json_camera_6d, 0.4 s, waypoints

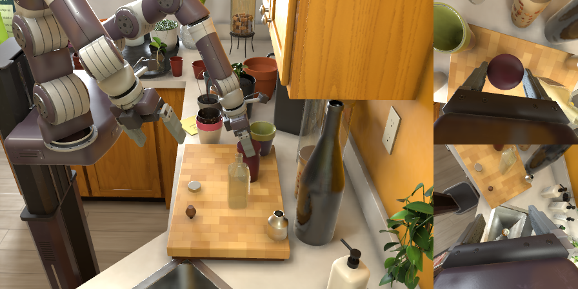R -124 -15 889, 38 63 68, 89 -6 -45, 94. L 99 0 1259, 33 76 56, 4 58 -82, 75. Camera 898, -1 -83 -56
{"right": {"position": [-0.124, -0.015, 0.889], "rotation": [0.240, -0.772, 0.588, 0.893, -0.062, -0.445], "gripper": 0.094}, "left": {"position": [0.099, 0.000, 1.259], "rotation": [0.944, -0.292, -0.154, 0.045, 0.575, -0.817], "gripper": 0.075}}

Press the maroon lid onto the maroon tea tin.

{"right": {"position": [-0.125, -0.015, 0.889], "rotation": [0.239, -0.772, 0.589, 0.893, -0.063, -0.446], "gripper": 0.094}, "left": {"position": [0.100, 0.017, 1.271], "rotation": [0.943, -0.295, -0.156, 0.044, 0.573, -0.818], "gripper": 0.065}}
